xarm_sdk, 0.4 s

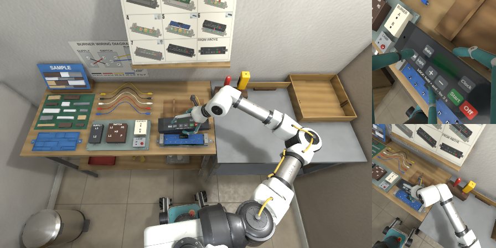R 528 -46 94, 20 56 -81, 4 -83 -56, 80, tips 0 -47 200, 41 21 200, -42 20 200. Camera 106 -17 953, 43 -6 -90, -15 -99 0
arm.set_servo_cartesian([527.6, -45.7, 94.1, -145.1, -10.6, -4.5])
arm.set_gripper_position(388)
arm.move_thumb(0.0, -47.0, 199.5)
arm.move_index(40.7, 20.8, 200.2)
arm.move_middle(-41.7, 20.0, 199.8)

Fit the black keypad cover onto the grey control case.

arm.set_servo_cartesian([467.6, -38.1, 87.7, -147.3, -6.5, -6.8])
arm.set_gripper_position(316)
arm.move_thumb(0.0, -46.8, 199.8)
arm.move_index(31.2, 19.0, 199.3)
arm.move_middle(-33.1, 18.5, 199.0)
